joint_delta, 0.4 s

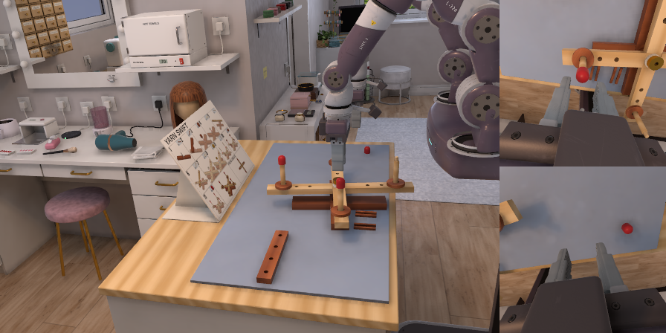R joints 23 18 29 110 0 24 -23, 363 -316 169, -1 0 -100, 1 -100 0, 37. L joints -2 5 32 109 0 34 1, 377 176 225, 0 0 -100, -2 -100 0, 34. Torso joints 787. Base. Camera 269 1273 703, 28 -88 -40, -96 -26 -8

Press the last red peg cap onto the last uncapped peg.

R634611531427480430390500 L500500500500499500501500 B500500500
